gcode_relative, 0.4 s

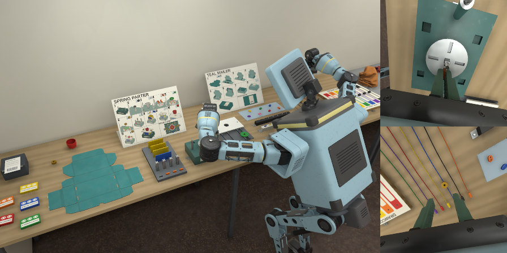R 533 -571 979, 0 0 -100, 48 88 0, 40. L 515 321 893, 0 -1 -100, 98 -22 0, 5. Base. Camera -563 1241 2002, 66 -48 -58, -59 -80 -1

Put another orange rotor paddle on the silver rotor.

T2 G91 G1 X0.0 Y0.0 Z0.0 A0.0 B0.0 C0.0 S19.7
